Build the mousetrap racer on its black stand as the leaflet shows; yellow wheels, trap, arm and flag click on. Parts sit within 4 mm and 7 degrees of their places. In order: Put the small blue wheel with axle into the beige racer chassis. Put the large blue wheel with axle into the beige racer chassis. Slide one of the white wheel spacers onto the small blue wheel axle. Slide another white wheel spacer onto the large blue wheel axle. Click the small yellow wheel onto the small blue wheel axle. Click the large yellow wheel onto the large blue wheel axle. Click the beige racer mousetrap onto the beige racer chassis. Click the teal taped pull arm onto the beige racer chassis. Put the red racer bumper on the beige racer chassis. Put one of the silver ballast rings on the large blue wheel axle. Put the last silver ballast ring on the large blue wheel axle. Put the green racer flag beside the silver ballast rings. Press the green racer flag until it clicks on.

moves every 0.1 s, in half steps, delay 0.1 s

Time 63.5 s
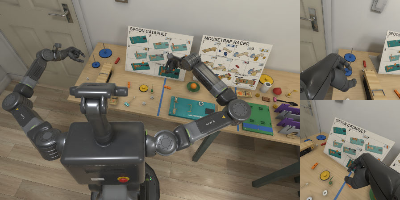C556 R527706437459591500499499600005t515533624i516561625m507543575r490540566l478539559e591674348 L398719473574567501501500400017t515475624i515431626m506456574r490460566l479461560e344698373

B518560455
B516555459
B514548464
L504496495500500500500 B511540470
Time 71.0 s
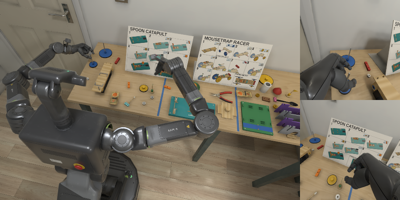C556 R514706434460591508519500598005t515533624i516561625m507543575r490540566l478539559e559674334 L403733495573567486481500402018t515476624i515430625m506456575r490460566l478461560e325705409

L444464510
L461474506
L477486502
hold
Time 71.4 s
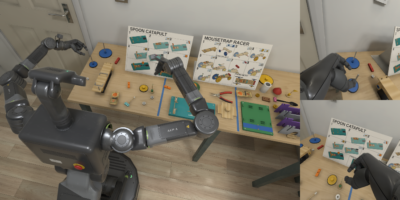C556 R514706434460591508519500598005t515533624i516561625m507543575r490540566l478539559e559674334 L393727497573567486481500402018t515476624i515430625m506456575r490460566l478461560e322703408

hold
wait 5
L505520497
L512546495
L521576491
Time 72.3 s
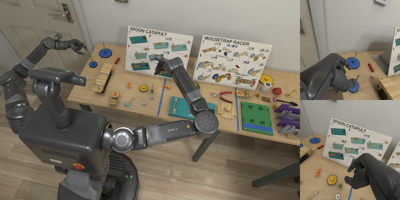C556 R514706434460591508519500598005t515533624i516561625m507543575r490540566l478539559e559674334 L394728497573567486481500402018t515476624i515430625m506456575r490460566l478461560e322703408

L526588491e517538499
L532586490e520536501
L533570491e521530502
L524550494e517524501
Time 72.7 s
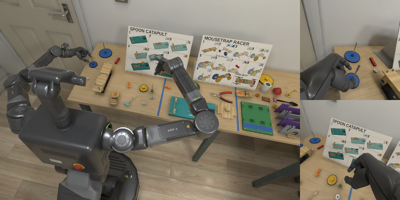C556 R514706434460591508519500598005t515533624i516561625m507543575r490540566l478539559e559674334 L399744495573567485480500402018t515476624i515430625m506456575r490460566l478461560e325710407

L512536495
L501516498
hold
L498498499
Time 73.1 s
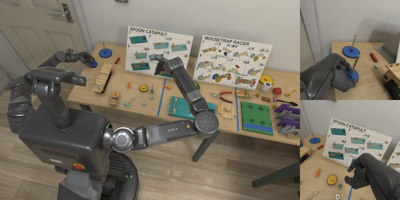C556 R514706434460591508519500598005t515533624i516561625m507543575r490540566l478539559e559674334 L402752495573567486481500402018t515476624i515430625m506456575r490460566l478461560e328714407

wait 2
L498498499
Lt500498500i500502500
L497498500t500496500i500504500
L498498499
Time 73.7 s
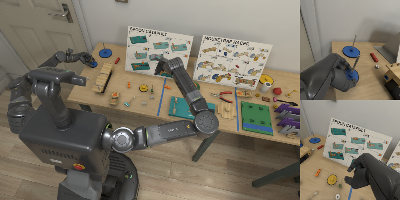C556 R514706434460591508519500598005t515533624i516561625m507543575r490540566l478539559e559674334 L402752495573567486481500402017t515475624i515431625m506456575r490460566l478461560e328714407

Lt500496500i500504500
Lt500497500i500504500
Lt500497500i500504500
Lt499497500i500504500
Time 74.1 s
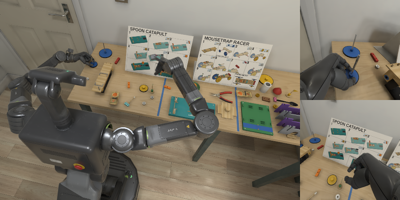C556 R514706434460591508519500598005t515533624i516561625m507543575r490540566l478539559e559674334 L402752495573567486481500402010t516471624i516435626m506456575r490460566l478461560e328714407

Lt499497500i500504500
Lt499497500i500504500
Lt500496500i499500500
Lt500496500i500499500
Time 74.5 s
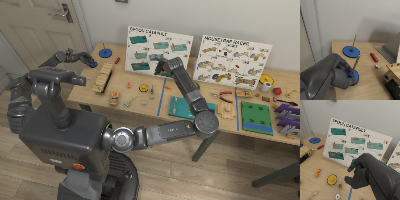C556 R514706434460591508519500598005t515533624i516561625m507543575r490540566l478539559e559674334 L402752495573567486481500402006t515468624i515439626m506456575r490460566l478461560e328714407

Lt500498499i501505498m500500499
Lt500495498i502511497m500500497r500500498l501500498
Lt500491497i502515496r500500497
L498494499t500493498i501509498m500500497l501499497
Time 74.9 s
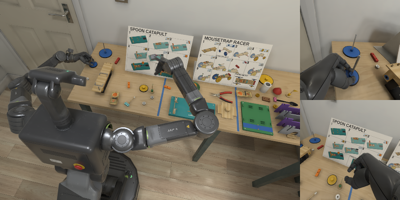C556 R514706434460591508519500598005t515533624i516561625m507543575r490540566l478539559e559674334 L402752495573567486481500402004t516467624i516441625m506456573r490460565l479461559e328714407

L498480499t500495499i501504499m500500497r500500497
L498460499m500500497r500500497l500500498
L500436497m500500497l500500498
L500422497m500500497r500499498l500500498
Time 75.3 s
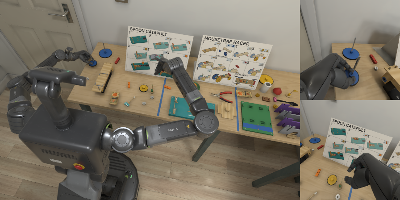C556 R514706434460591508519500598005t515533624i516561625m507543575r490540566l478539559e559674334 L402748495573567486481500402004t515468624i516441626m506456569r490460561l479460556e327713408

L498426499
L498446499
L498470499
hold
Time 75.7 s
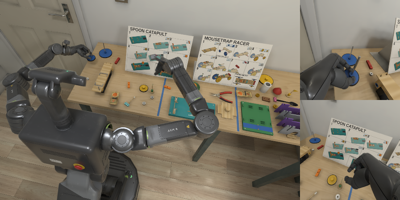C556 R514706434460591508519500598005t515533624i516561625m507543575r490540566l478539559e559674334 L402736495573567486481500402004t515467624i516441626m507456567r490459560l479460554e325707408

hold
hold
R480504499500502503500 L501496496499506510500
R456512500502502504500 L504492493498510521500
R428522502502504507500 L505488494499512533500t501494498e518458523
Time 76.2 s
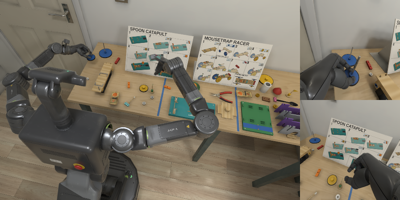C556 R513706434459591509520500598005t515533624i516561625m507543575r490540566l478539559e559674334 L402735494571568485480499402004t515467624i516441626m507456567r490459560l479460554e325706409

R410528505504506511500 L505490491499514536500t501495499i500504499e522454524
R397532505502506513500 L505490491499514538500
R392532504504506514500 L506490490499516538500
R392534504504506514500 L508492491499514538500
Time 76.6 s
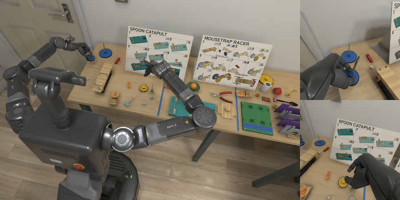C556 R496712435454588511523499597005t515533624i516561625m507543575r490540566l478539559e557674340 L402734493552583478471492404004t515467624i516440626m507456567r490459560l479460554e329698413

R392532504504506514500e477500567 L508490491498516540500
R394532505502508513500 L508490491498514540500
R394532505504508514500 L506490490501514540500
R392534504504508514500 L507492488501512540500
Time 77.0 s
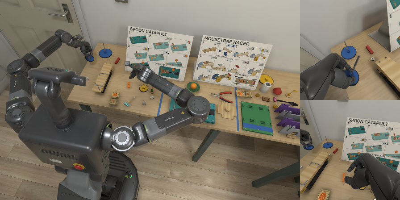C556 R474718437447584515527500596005t515533624i516561625m507543575r490540566l478539559e553675353 L403733491525593472465482408004t515467624i516440626m507456567r490459560l479460554e337691418

R391534502504506514500 L507492488501512540500
R394532505505506512500e446536586 L510492488501510540500
R394534505505508512500e438540586 L509494486502508541500
R395532503505508512500e432544581 L510492488502508541500i500506498
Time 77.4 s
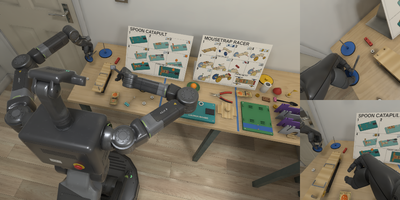C556 R453725438441578520531500595005t515533624i516561625m507543575r490540566l478539559e545681370 L403732489497596471464472411004t516467624i516440626m507456567r490459560l479460554e345685421

R402530504504506514500e434548570 L507494488502508541500t502494498i501507498m500500499r500499499l500499499
R422522502504504511500 L507494488502506541500t501496498i500505498
R445518500502504507500 L509496486504506542500i501505499e559478508
R473506501 L509494486505504541500e559476505
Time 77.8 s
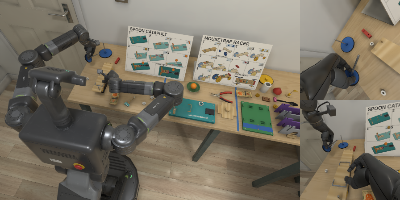C556 R433732439435572524535500594005t515533624i516561625m507543575r490540566l478539559e531690384 L403732487469591473469464412004t516467624i516440626m507456566r490458559l478459554e355680424

L509494486505506541500t500495499m500500501
R500500497 L507498485505504541500
L507498488505504541500
L506496490504504535500
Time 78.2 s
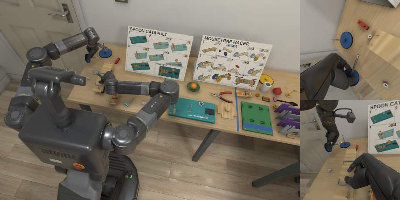C556 R430733439435571525536500593005t515533624i516561625m507543575r490540566l478539559e528691386 L404731485444579477477458412004t516467624i516441626m507456567r490458559l478459553e366677424

L505498491503504531500
L502496491502502520500
hold
hold
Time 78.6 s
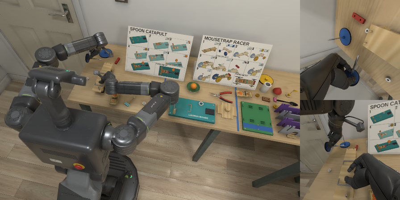C556 R430733439435571525536500593005t515533624i516561625m507543575r490540566l478539559e528692386 L405730484428566480485456412004t516467624i516440626m507456567r490458559l478459553e374677424

L498498499
R500498497
R500504497 L498508499
R500512497502500501500 L500524497501502498500
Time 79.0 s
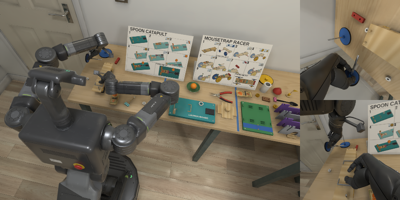C556 R430733439435571525536500593005t515533624i516561625m507543575r490540566l478539559e528692386 L404730484428566480485456411004t516467624i516440626m507456567r490458559l478459553e374677424

R500520497 L500546497501506498500
R500518500 L498562499498508499500
R498514499 L497570497498506499500
R498510499 L497560497501504498500e499528502
